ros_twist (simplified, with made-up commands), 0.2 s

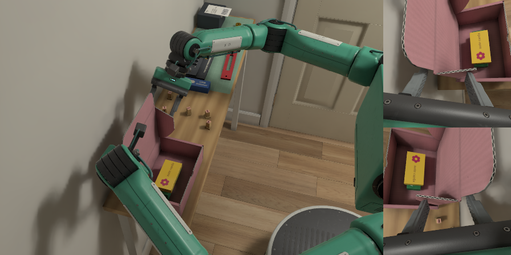R 725 10 193, 23 56 -80, 92 15 37, 65. L 728 230 200, 22 -57 -79, -91 18 -38, 65. Base. Camera 412 739 975, 19 -65 -74, -96 -28 0

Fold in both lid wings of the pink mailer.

right_twist: {linear: {x: -0.035, y: 0.020, z: -0.013}, angular: {x: -0.12, y: -0.16, z: 0.50}}
right_gripper: {position: 0.060}
left_twist: {linear: {x: -0.039, y: -0.017, z: -0.012}, angular: {x: 0.11, y: -0.10, z: -0.49}}
left_gripper: {position: 0.060}
cmd_vel: {linear: {x: 0.000, y: 0.000}, angular: {z: 0.00}}
